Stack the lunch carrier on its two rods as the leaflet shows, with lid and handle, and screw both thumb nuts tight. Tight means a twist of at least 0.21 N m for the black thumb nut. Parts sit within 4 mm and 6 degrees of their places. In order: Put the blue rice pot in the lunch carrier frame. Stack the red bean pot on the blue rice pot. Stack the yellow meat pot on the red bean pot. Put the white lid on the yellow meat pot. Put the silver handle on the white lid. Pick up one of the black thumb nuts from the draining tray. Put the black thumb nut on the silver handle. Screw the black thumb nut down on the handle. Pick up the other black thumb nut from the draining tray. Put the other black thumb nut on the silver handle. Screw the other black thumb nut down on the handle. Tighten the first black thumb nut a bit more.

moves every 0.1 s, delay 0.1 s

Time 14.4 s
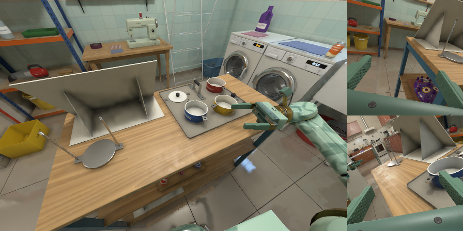C546 R560579325400507504505515599110e623585252 L373592221488508599599501512110e449585145 E484546

E519495
E548489
E580481
E602476
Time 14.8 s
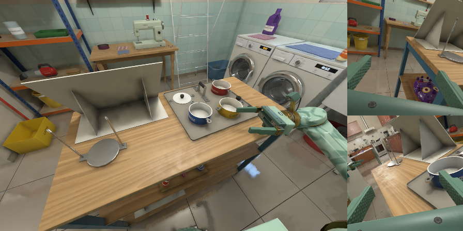C545 R571579318401507515516515598110e625586237 L373592235499508600600501501110e439585151 E490545

E605476
E587480
E554488
hold
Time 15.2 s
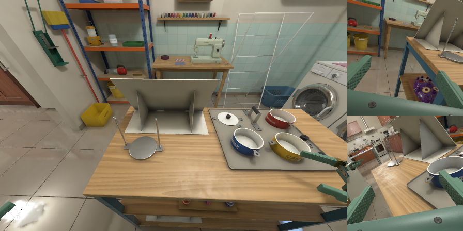C539 R600581281416507554554516583110e617588185 L386594286539508592592501460110e413587182 E514539

hold
hold
hold
hold
